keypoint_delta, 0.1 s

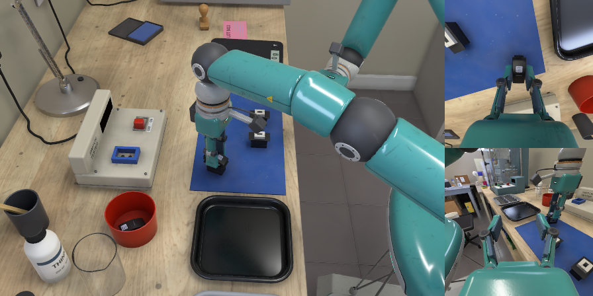R 183 596 685, -53 0 -85, -85 0 53, 66. L -15 667 629, 2 100 -2, -44 -1 -90, 23. Camera 721, 0 72 70, 100 0 0

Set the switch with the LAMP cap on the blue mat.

R500500500 L500504500510500521489499479
